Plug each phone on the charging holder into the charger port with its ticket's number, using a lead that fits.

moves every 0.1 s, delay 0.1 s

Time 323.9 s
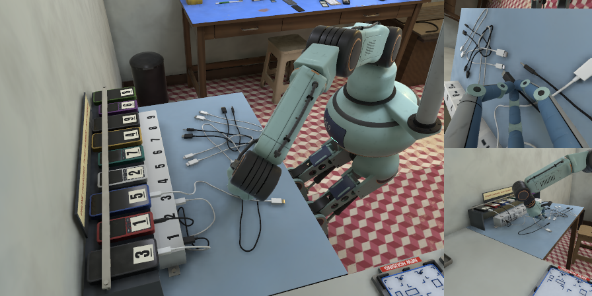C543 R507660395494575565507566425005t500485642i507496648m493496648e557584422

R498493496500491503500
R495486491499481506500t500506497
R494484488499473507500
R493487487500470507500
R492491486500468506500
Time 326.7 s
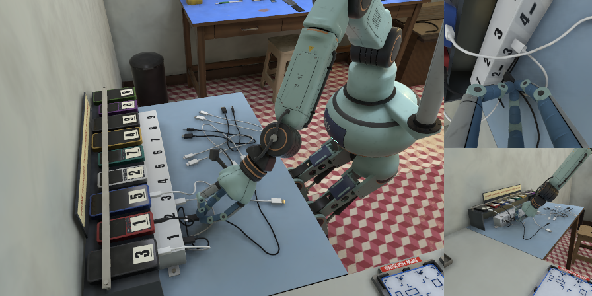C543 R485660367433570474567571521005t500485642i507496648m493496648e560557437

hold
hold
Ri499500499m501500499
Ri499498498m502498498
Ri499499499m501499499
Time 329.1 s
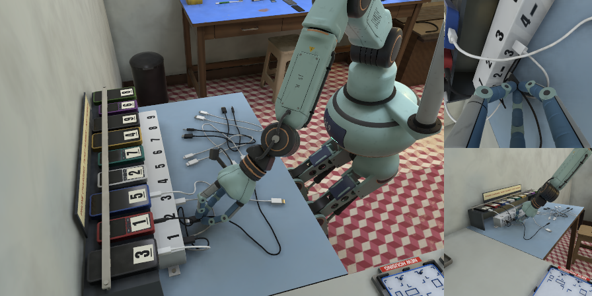C543 R484659367431567471565574518005t500488646i509504648m491504648e560557437

hold
hold
hold
hold
R498500499501500501500
R496500498502500501500
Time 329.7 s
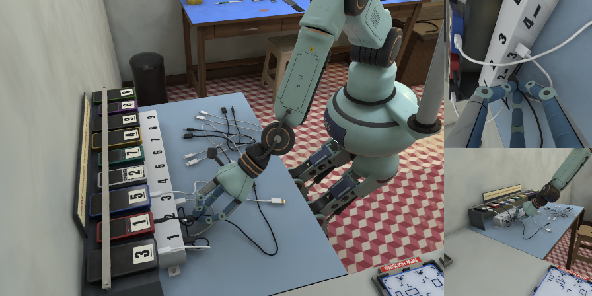C543 R483658367431564466563576515005t500488646i509504648m491504648e559556439

R496500498
R497499499
R498500500
R499500500
hold
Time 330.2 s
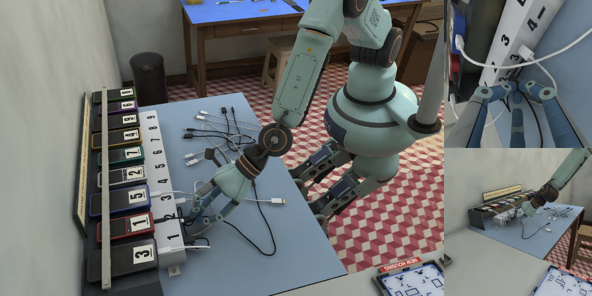C543 R481658366430564467563576516005t500488646i509504648m491504648e559557438

hold
R500499500
hold
R499499500
R498499500
R497500499
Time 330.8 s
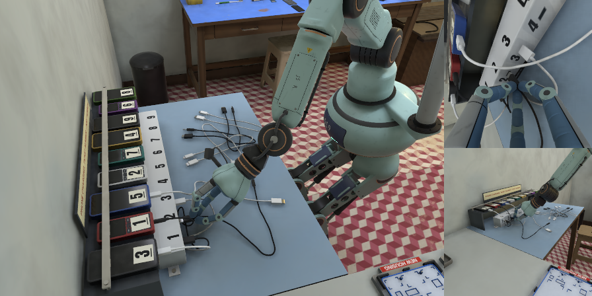C543 R481658366430564467563576516005t500488646i509504648m491504648e559557438

R497500499
hold
hold
hold
hold
hold
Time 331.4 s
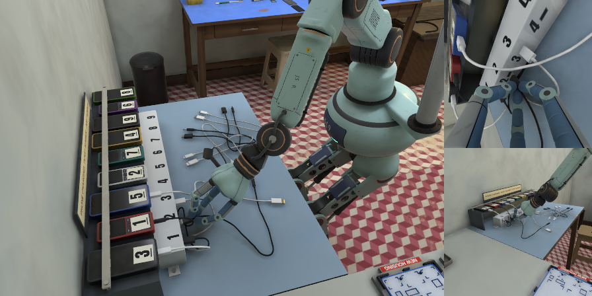C543 R480658366431564467563576516005t500488646i508505648m490505648e559558438

hold
hold
hold
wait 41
R500500500
R502500501
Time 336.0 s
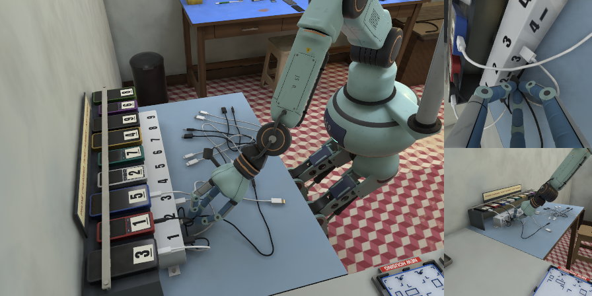C543 R480658366431564467563576516005t500488646i508505648m490505648e559558438

R502501501499501503500
R502502501497501507500
R502502500497501509500
R501501500497501508500
R501501500498501505500
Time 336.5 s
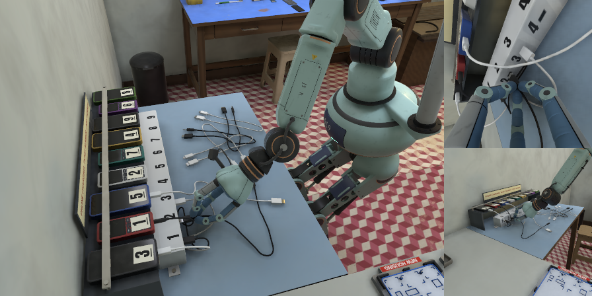C543 R481658366424556466555583512005t500488646i508504648m491504648e559558437

R500500500499500502500
R500500500
hold
hold
R500501500498500499500
R500501500497500499500
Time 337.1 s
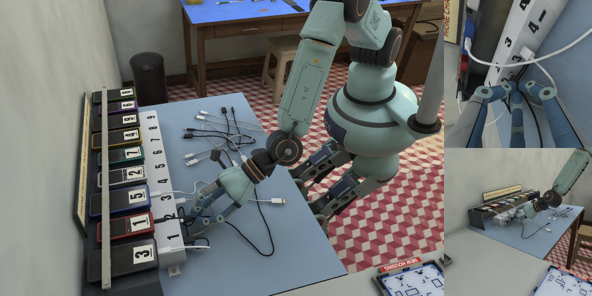C543 R481658366423553465553584511005t500488646i508504648m491504648e559559436

R499500500
R498500500499500500500
R498500499
R498500499
hold
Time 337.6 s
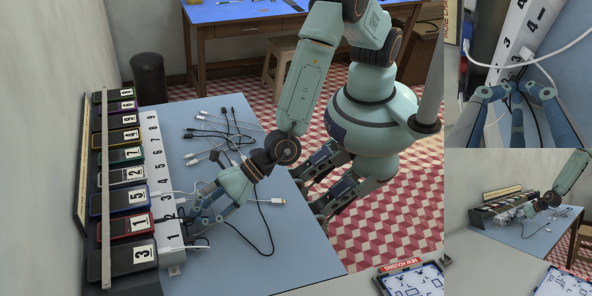C543 R480659366423553464553584508005t500488646i508504648m491504648e558559436

hold
R499500500
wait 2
R499500500
R498500500
R497499500
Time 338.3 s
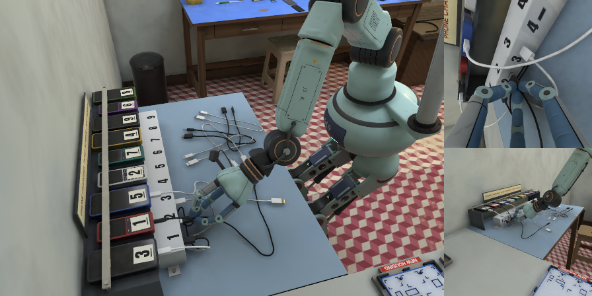C543 R480658366423553464554584508005t500488646i508505648m491504648e558559437

R495499499
R494499498
R494499498
R495499498
Ri498496498
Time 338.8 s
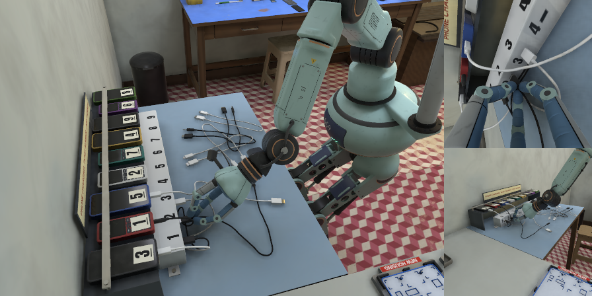C543 R479658366423553464554584508006t500488646i508506648m491506648e558560437

Rm503497498
Ri498495499
hold
hold
R495499498
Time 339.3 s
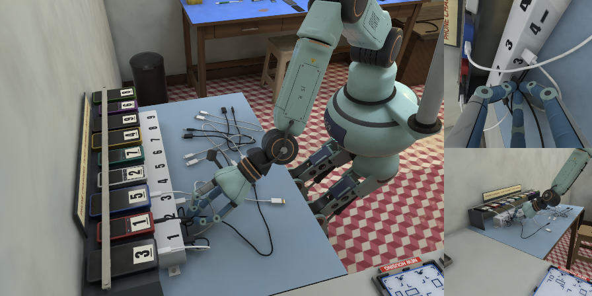C543 R479658366423553464554584508006t500488646i508506648m491506648e558560437

R493499497
R492499497
R491499497
R492499497
R492498497
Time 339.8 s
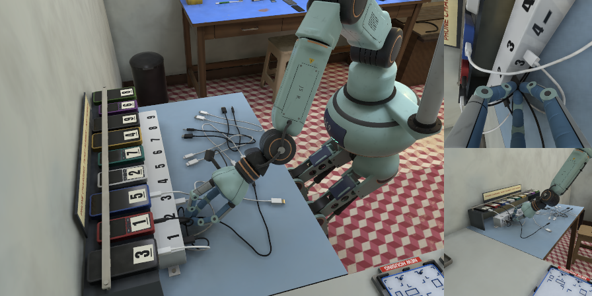C543 R478658366423553464554584509007t500488646i508507648m490506648e558560437

R492499497i498493499
Ri498493499
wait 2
R494500497
R496501498
R497501498
R498501499
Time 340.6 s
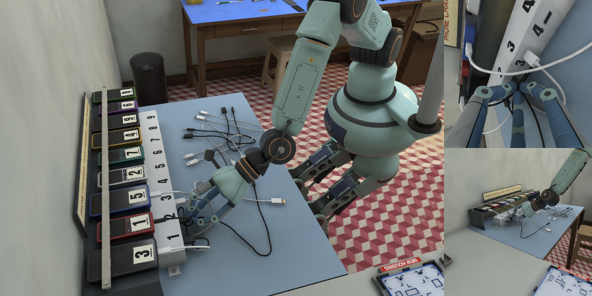C543 R478658366423553464554584509007t500488646i507508648m490506648e558560437

R499501499
R501501499
R502501500
R502501500i498497499m504499499
R502501500i497498499m504500499
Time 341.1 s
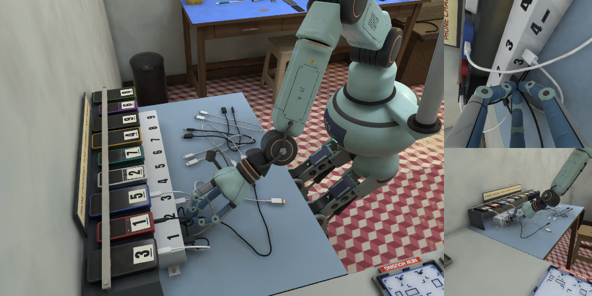C543 R478658366423553464554584508005t500488646i508504648m490503648e558560437

hold
Rm503501499
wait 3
Rt500497500i505504498m496505499
Rt500491500i512509497m490509498
Rt500491500i513510497m488510498
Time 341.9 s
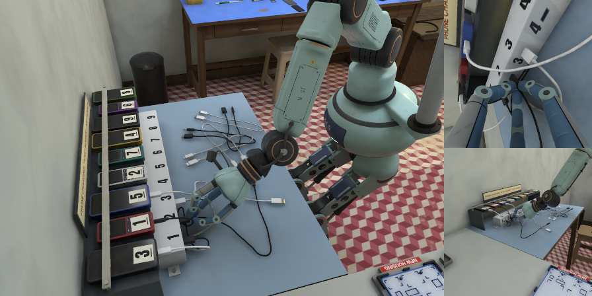C543 R479658366423553464553584508008t500487646i510505647m489505647e558560436

R500499500i508505500m493505500
Ri502501501m498501501
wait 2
Rm501499500
R501500501
R502499501
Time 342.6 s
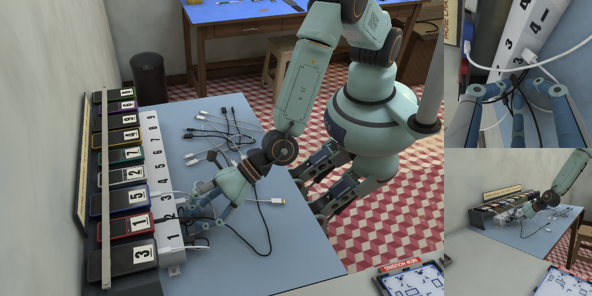C543 R479658366423553464553584508027t500479646i519511646m482511647e558560436

R503497500
R504494501
R507490502
R511483503
R514477504
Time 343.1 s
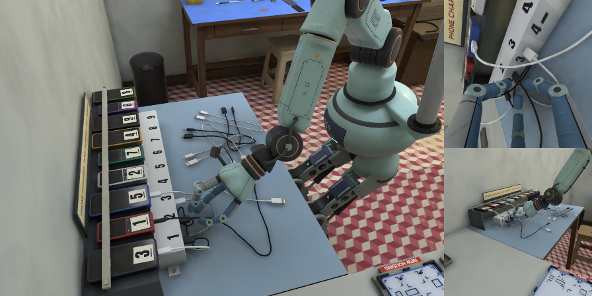C543 R482655367423553464553584508026t500479646i519511646m482511647e559557438

R516473505
R517471505
R516473504
R513478503
R507487502
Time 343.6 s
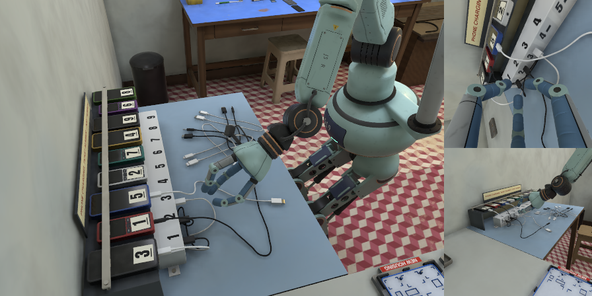C543 R490641369423552464553584508026t500479646i519511646m482511647e567546444

hold
hold
hold
R504499501494507496500t500494500i505503500m494503500
R508497502487514492500t500485500i513507500m487507500
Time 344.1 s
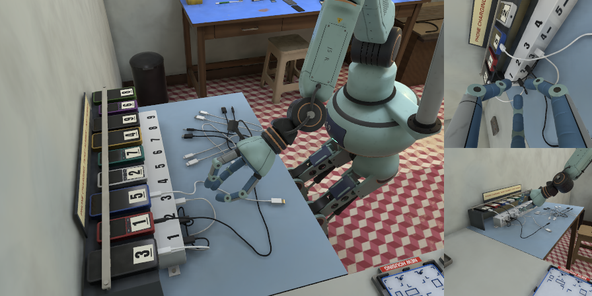C543 R491638370423553464554584507027t500479646i519511646m482511647e569543446

R510496503482519489500
R512497504480523487500
R512498504479524486500
R512499504479524486500
R512499504479525487500
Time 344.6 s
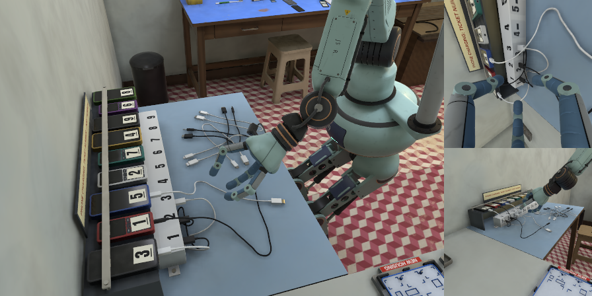C543 R497637372424560474564563456055t500464646i531518646m469518647e572541446

R512499504480525487500
R512500504480526487500
R512501505481526488500
R511502505482526488500
R511502504482526488500
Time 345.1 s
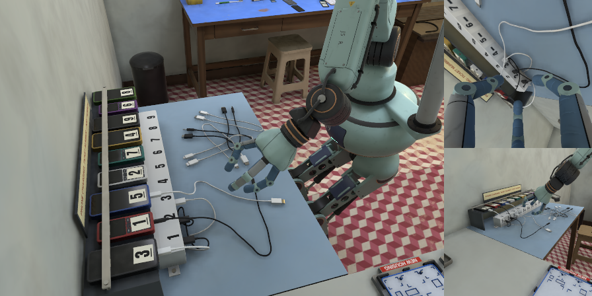C543 R504638375430570485543524413056t500464646i531518646m469518647e575539447

R511502504482527488500
R511502504482527488500
R511503504483527488500
R511505504484528488500
R511506505485529487500
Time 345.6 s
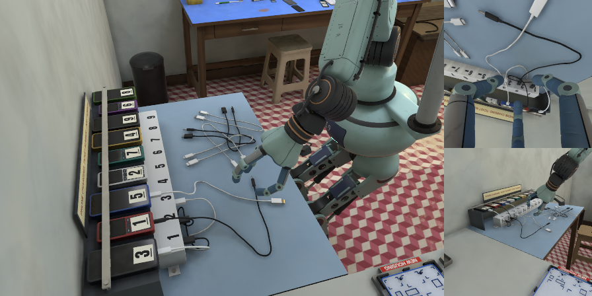C543 R511639378442581492495487401056t500464646i531518646m469518647e575539448

R510506505486529487500
R510507505486529488500
R510508504487530488500
R510509504488530488500
R510511505489530487500
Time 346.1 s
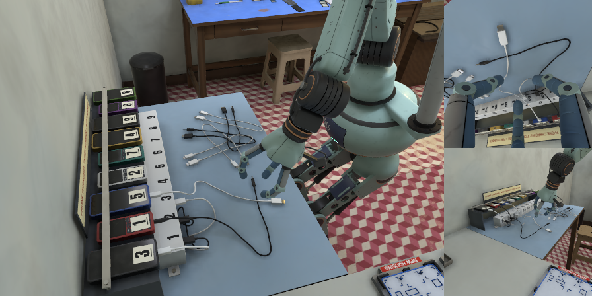C543 R517644380459591497440471426056t500464646i531518646m469518647e574539448

R510513505491530487500
R510515505492530487500
R510518504493531487500
R510521504494531487500
R508523504497527488500
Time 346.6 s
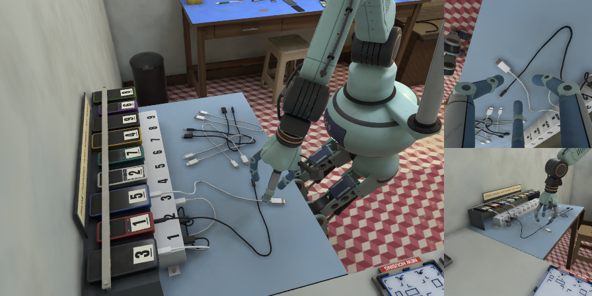C543 R523652383482598499405482476056t500464646i531518646m469518647e571542447

R506523504498522489500
R503514502499513494500
hold
R501500500
hold
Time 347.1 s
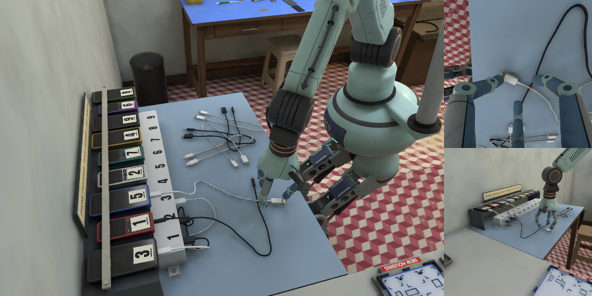C543 R526660384494600500400494503056t500464646i531518646m469518647e566546444

Ri494497500m506496500
Ri495498501m504497501
Ri495498501m505497501
Ri496497501m505498501
Ri496497501m505498501
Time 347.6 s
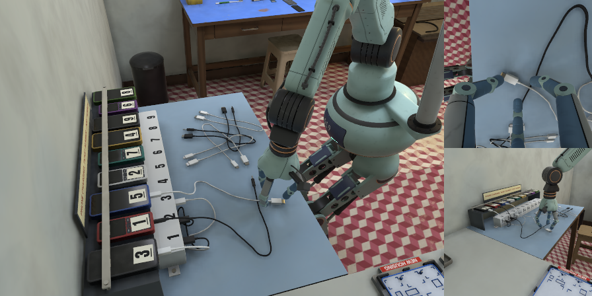C543 R526660384493600500400493503049t500464646i527516647m474515648e566546444

Ri496497501m505497501
Ri495497501m506497500
Ri494497500m507496499
Ri493496499m507496498
Ri492496498m507496498
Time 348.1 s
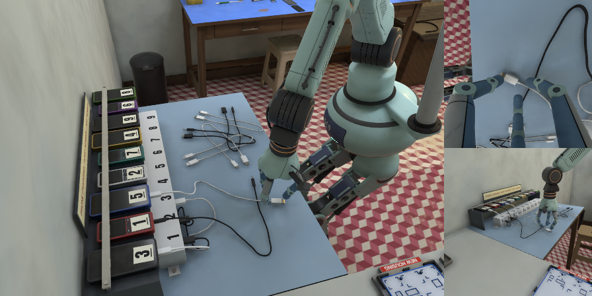C543 R526660384493600500400493503037t500464646i520511649m482511648e566546444

Ri493496498m505497499
hold
hold
R500504500500500498500
R499509499500499496500
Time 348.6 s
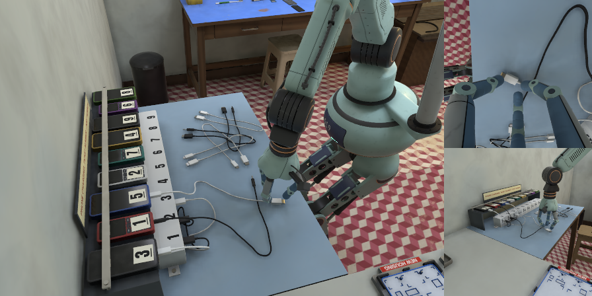C543 R526660384494600500400494503027t500464646i512507647m488507647e566546444

R499510499
R499508500
R501505500
R501505500
hold
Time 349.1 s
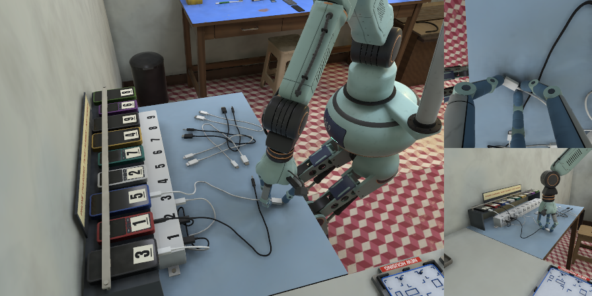C543 R526664384497600500400497502026t500464646i512507646m488507647e564549442

hold
Rt500501501
hold
Ri495497499m506496499
hold
Ri494497499
Rt500500499i495497499m506496498
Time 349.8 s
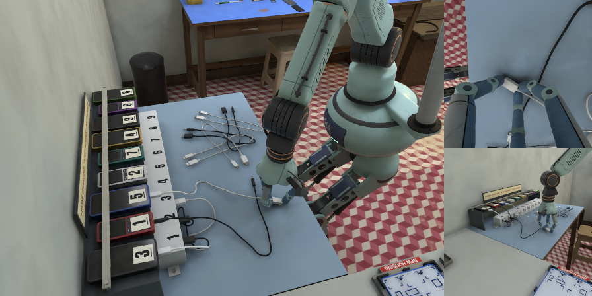C543 R526664384497600500400497502022t500465647i509505646m491505647e564549442

Ri494497499m508496497
Rt500500498i493496498m509495495
Ri492496496m511495494
Rt500502499i489496494
Rt500504500i489498494m512497494
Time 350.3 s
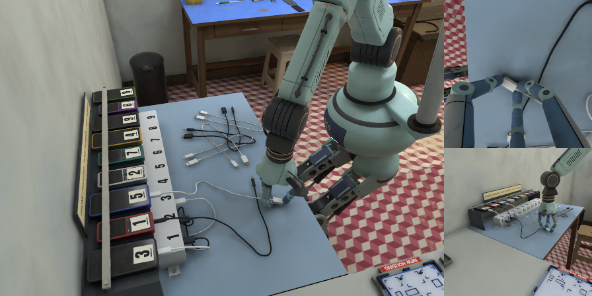C543 R526664384497600500400497502020t500463645i508503647m492503647e564549442

hold
hold
hold
R498499500500500495500t500501500i496499498m504499498
R497496500500500490500t500508498i487494493m512494493
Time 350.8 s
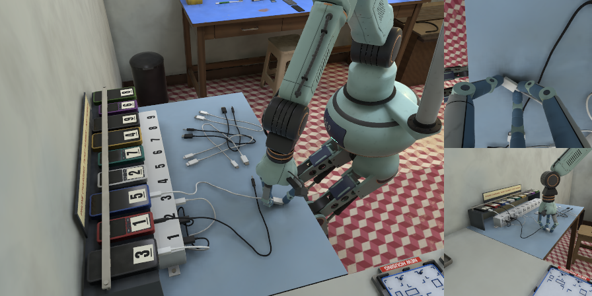C543 R526664384498600500400498502020t500464646i508503647m492503647e564549442

R496494500499500485500t500515496i480490487m520490487
R495493500499500483500t500516495i476489484m523489484
R495495500499500482500t500512496i476491484m524491484
R496496500499500481500t500507498i475493485m525492485
R496497500499500481500t500505499
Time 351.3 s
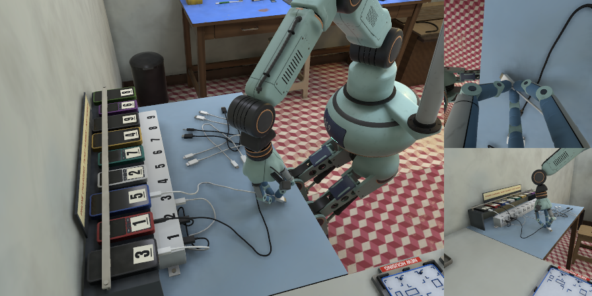C543 R524661384527596500404527502008t500480642i507496645m493496645e557556442

R496498500499500481500i475494485m526493485
R496499499499500481500t500505499i474493484m527493484
R496500500499500482500i473493483m527493483
R497501500499500484500t500505499i472493483m528493483
R498500500500500486500t500505498i471493482m528493482
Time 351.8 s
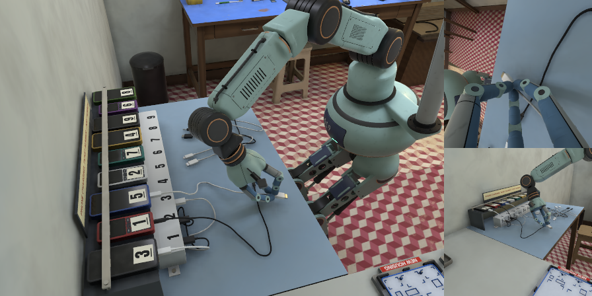C543 R523660384558581499419558501008t500483642i507494647m493495647e546572439

R499500500500500492500
R500500501500500497500t500505498
hold
hold
Rm529493481
hold
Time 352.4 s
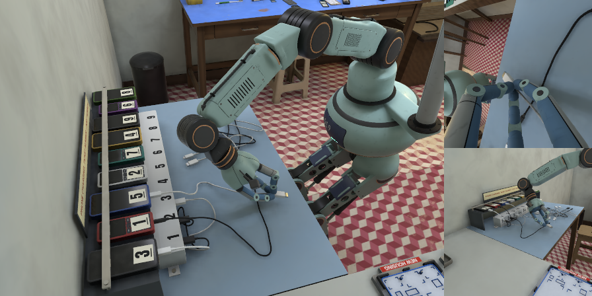C543 R523660384566575499425566501007t500484641i507494647m493495647e542580438

Rt500505502i488503494m512502494
Ri500506500m500506500
hold
Rt500501501i498501499m501501499
Rt500500502i497498499m502498499
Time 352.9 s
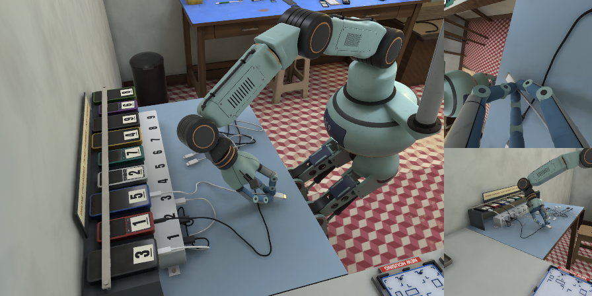C543 R523660384566575499425566501003t500489643i509500648m491500648e542580438

Rt500503501i499498499m501498499
Rt500504500i499499499m501500499
hold
hold
hold
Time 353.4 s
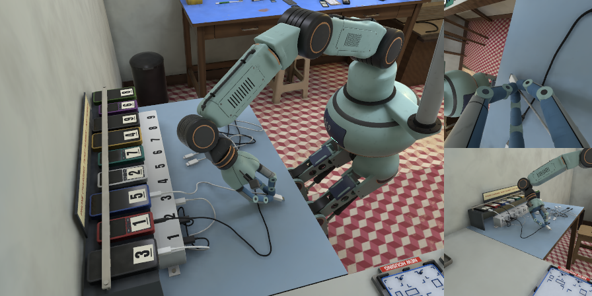C543 R523660384566575499425566501002t500492645i510499648m491500648e542580438

hold
hold
R496494501501493508500
R492488503503486516500
R490484504505480522500m501500500
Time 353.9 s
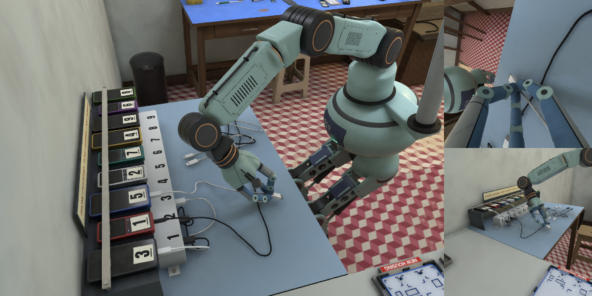C543 R522658385560580504420560496002t500492645i509499648m491500648e543579438

R489486505507476524500t500502500i499502500m501502500
R488488506509473523500t500503501i499503500m500503500
R487491506510472522500i500503500m500503500
R487492506511471521500i500503500m500503500
R487494507512470519500i500503500
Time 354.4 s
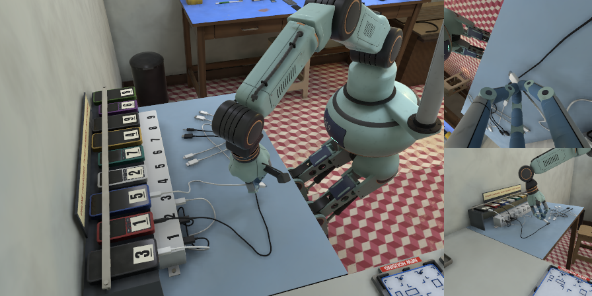C543 R514652388514593533412527462001t500495645i509502648m490503648e555568433

R487496507513469517500i500502500
R487497507515469515500
R488498507516468513500
R488499507517468512500
R488500508518469510500
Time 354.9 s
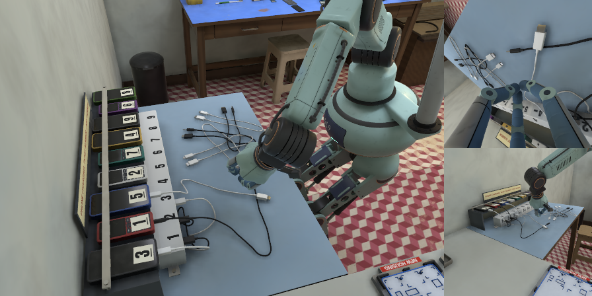C543 R505650393464579549440520423003t500495645i510505649m490505649e564561430

R488501509519469509500
R487502509519469507500
R487502509520469506500
R487502509520469505500
R486503509520470503500
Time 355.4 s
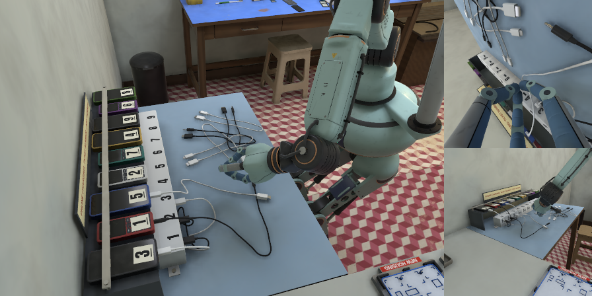C543 R497649397427555541484545412003t500495646i510505649m490505649e568557430

R485503510521470502500
R484503511521470502500
R483504511521470501500
R482506511521470501500
R481507512521470501500
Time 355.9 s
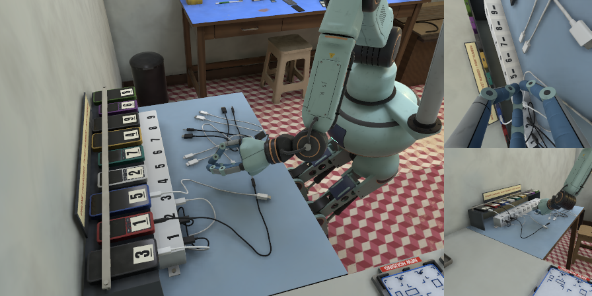C543 R488651401409541512525575439003t500495646i510505649m490505649e565554436

R480508512521470500500
R478510512521471500500
R478513511521471501500
R479516510519474501500
R483516509516479501500
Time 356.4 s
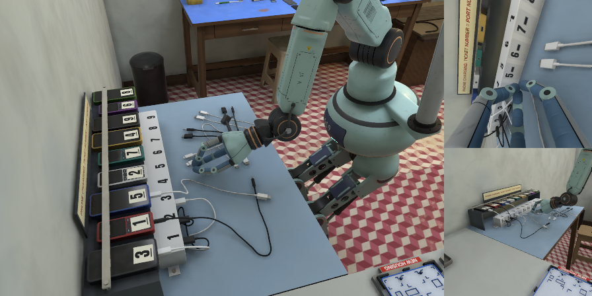C543 R476657406411540479543590493003t500495646i510505649m490505649e556552447

R490509505509488501500
R496503501503495500500
hold
hold
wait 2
Rt500493500i494497496m507497496
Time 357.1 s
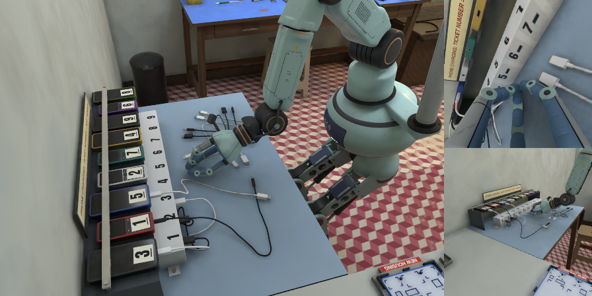C543 R473660407415543470542590510003t500495646i510505649m490505649e551554451

hold
Rt500492501i494497496
Rt500494501i495498496m505498496
Ri495498496
Ri494498496m505498496
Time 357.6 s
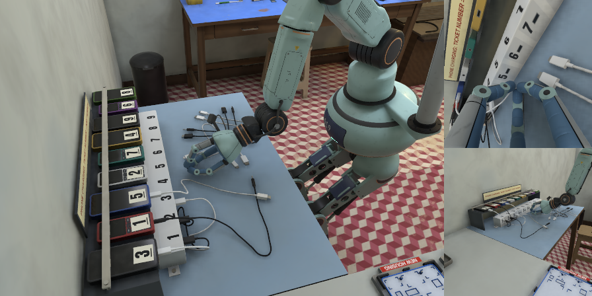C543 R473660407415543470542590510003t500485646i507502645m494502645e551554451

hold
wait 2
R505492497493508498500t500491500i515511502m484511502
R511485494485515496500t500480500i525517502m475517502
R516483492480520494500
R517485492477524492500i515509501
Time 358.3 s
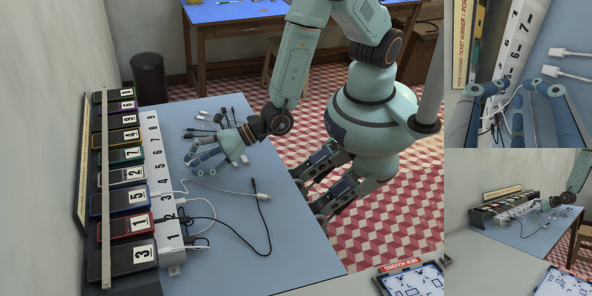C543 R476656406413543476546588491036t500471647i521512646m479512646e554552450

R517488491476525492500
R516492491476525492500
R516493491476525492500
R516494492476525493500
R516496492476525493500
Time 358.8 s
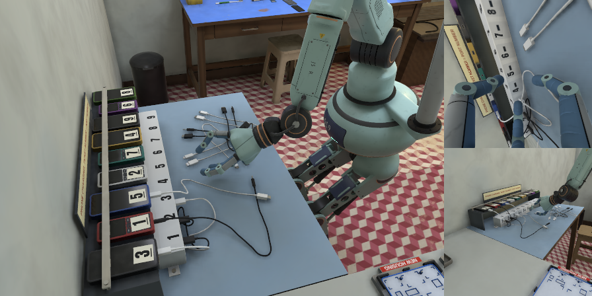C543 R485651402414551496540563434056t500464647i531518647m469518646e563547446

R515497492477525492500
R514497492477526492500
R514498493477526493500
R514499493477527493500
R513500493478527493500
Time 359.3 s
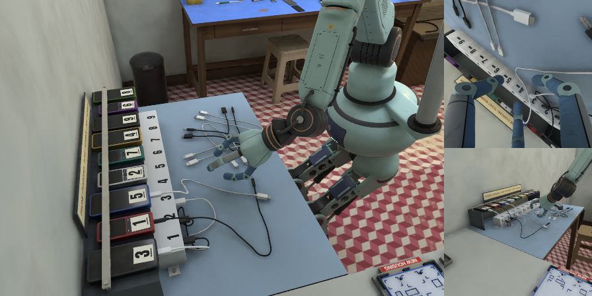C543 R494650399423564510506522403056t500464647i531518647m469518646e568545444

R513500493478527492500
R513501493479527492500
R513501494479527492500
R513502494480528491500
R512503494481529491500
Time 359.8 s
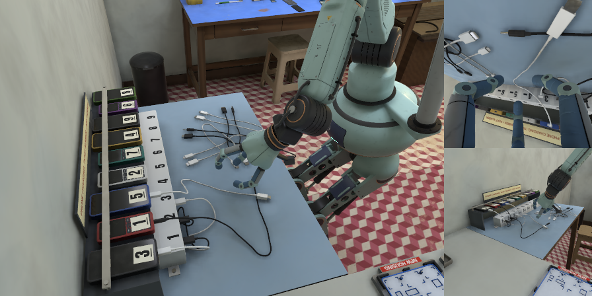C543 R501651396441579515457486411056t500464647i531518647m469518646e569544444

R512504494482529491500
R512504494482529490500
R513504494483529490500
R512505494484530490500
R512507495485530489500
